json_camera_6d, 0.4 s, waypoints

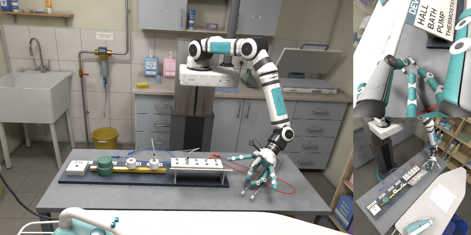R 307 257 1075, -65 73 -22, 41 57 71, 26, tips 0 -21 147, 113 -36 129, 12 17 147, -13 17 147, -113 -36 129. Base. Camera 706, 6 -91 -40
{"arm": {"position": [0.307, 0.257, 1.075], "rotation": [-0.646, -0.372, 0.666, 0.405, 0.573, 0.713], "gripper": 0.026, "thumb": [0.000, -0.021, 0.147], "index": [0.113, -0.036, 0.129], "middle": [0.012, 0.017, 0.147], "ring": [-0.013, 0.017, 0.147], "little": [-0.113, -0.036, 0.129]}, "base": [0.000, 0.000, 0.000]}

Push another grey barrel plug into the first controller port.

{"arm": {"position": [0.290, 0.282, 1.070], "rotation": [-0.646, -0.372, 0.667, 0.406, 0.572, 0.712], "gripper": 0.026, "thumb": [0.000, -0.021, 0.147], "index": [0.113, -0.036, 0.129], "middle": [0.012, 0.017, 0.147], "ring": [-0.013, 0.017, 0.147], "little": [-0.113, -0.036, 0.130]}, "base": [-0.001, 0.000, 0.000]}
